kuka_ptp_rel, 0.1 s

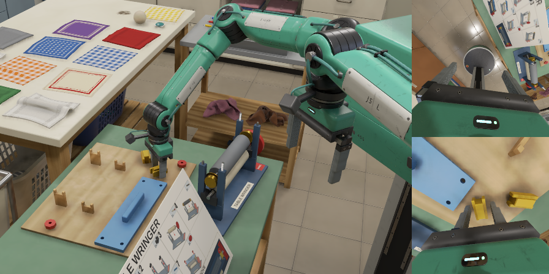R joints 57 77 -97 89 -98 51 13, 444 -585 28, 0 0 -100, 4 -100 0, 47. L joints 109 29 -82 118 112 -97 92, 420 57 492, 0 0 -100, 0 -100 0, 110. Torso joints 735. Base. Camera 952 572 999, -42 -72 -55, -87 48 4

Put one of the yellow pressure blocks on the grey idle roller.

R: PTP_REL {A1 -0.02, A2 -0.03, A3 0.00, A4 -0.04, A5 0.05, A6 0.00, A7 -0.02}
R: GRIP(6.6)
